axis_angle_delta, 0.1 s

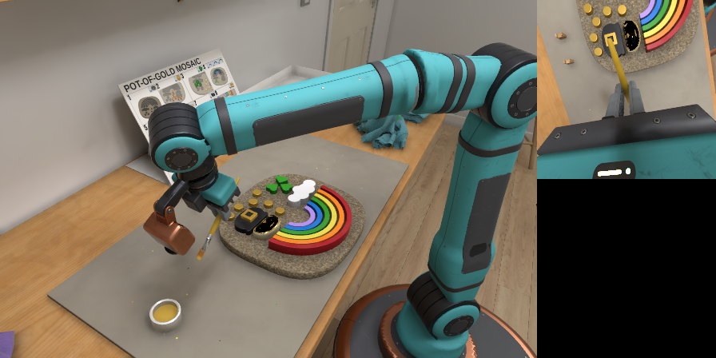R 378 456 156, 11 -38 -92, -96 -27 0, 10. Camera -124 783 645, 61 -55 -57, -65 -76 2

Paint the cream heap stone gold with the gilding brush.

position: -1.9 6.7 -0.8; rotation: -0.97 -0.25 -0.01 3.3; gripper: 0.6
